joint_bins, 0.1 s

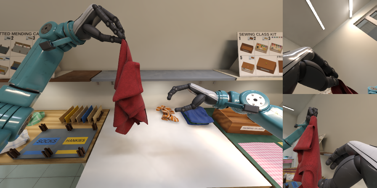R joints 62 61 -40 114 -50 36 173, 469 -125 1173, -7 85 -52, 68 43 60, 37, tips 15 21 124, 21 73 125, 4 73 125. L joints 96 26 -37 69 143 -69 -43, 490 63 1390, -12 -87 -47, 7 46 -88, 0, tips 16 -38 125, 22 -50 126, 4 -47 126. Torso joints 284. Base. Head 0 28. Camera 168 0 1368, 89 0 -46, 0 -100 0

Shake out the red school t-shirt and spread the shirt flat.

146 131 105 126 146 122 125 99 128 128 128 128 128 128 128 128 128 127 128 128 128 128 128 128 0 128 128 128 128 128 128 128 128 128 129 128 128 128 128 128
